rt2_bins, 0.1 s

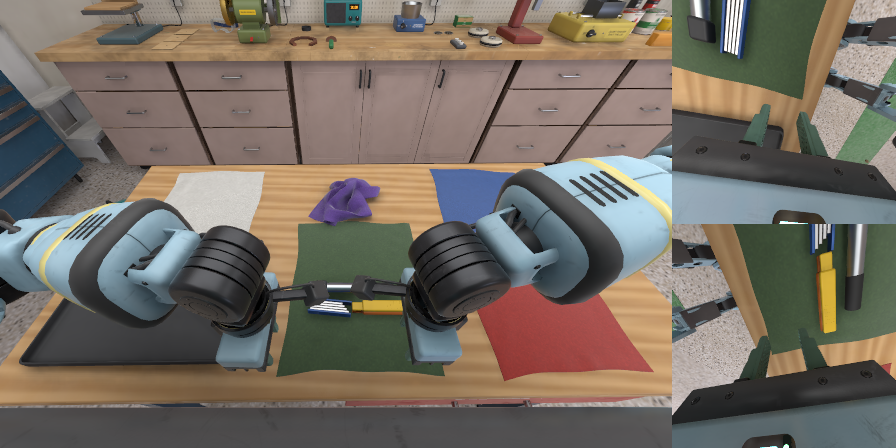R 304 -117 932, 1 -1 -100, 100 -1 1, 40. L 297 106 931, 0 -1 -100, -100 2 0, 38. Base. Head 0 49. Camera 169 0 1358, 66 0 -75, 0 -100 0

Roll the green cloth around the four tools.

0 128 128 128 128 128 128 162 128 128 128 128 128 128 167 127 119 128 128 128
